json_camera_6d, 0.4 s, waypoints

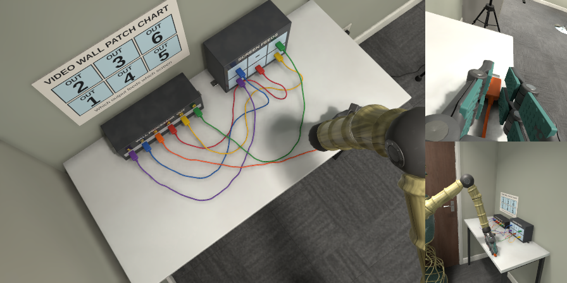R 504 -85 1209, 78 -31 55, 53 79 -31, 19. Base. Camera 1185, -8 -32 -94
{"arm": {"position": [0.504, -0.085, 1.209], "rotation": [0.340, -0.533, -0.775, 0.530, 0.789, -0.310], "gripper": 0.019}, "base": [0.000, 0.000, 0.000]}

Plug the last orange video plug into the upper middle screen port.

{"arm": {"position": [0.501, -0.089, 1.203], "rotation": [0.345, -0.535, -0.771, 0.527, 0.790, -0.312], "gripper": 0.000}, "base": [0.000, 0.000, 0.000]}
